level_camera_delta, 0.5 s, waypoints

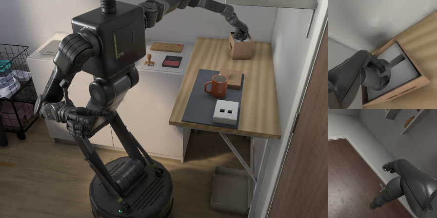R -212 593 753, 95 -10 -28, -30 -38 -88, 96, tips 15 -12 123, 21 106 124, 4 106 125, -13 107 122, -28 104 102. L 467 838 1837, 2 100 8, -100 2 -3, 3, tips 15 -33 124, 16 -58 125, 7 -45 66, -10 -42 58, -21 -41 53. Base. Camera 928, -1 60 80, 100 1 0

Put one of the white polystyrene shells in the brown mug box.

R499500500500500500500 L501549500500500500497t501493498i501507498m500500500r500500499l500500500 B500500500
